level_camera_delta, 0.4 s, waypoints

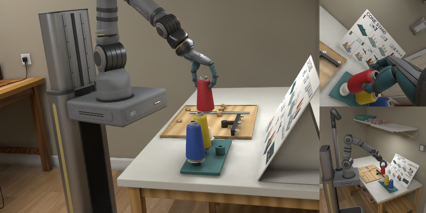R 120 269 1216, 0 100 0, 88 0 -47, 37, tips 13 13 105, 18 63 105, 3 63 105. Base. Camera 1246, -2 26 96, 100 9 0

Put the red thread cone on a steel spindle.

R497506495500500500485t502524495i499486497m500491497
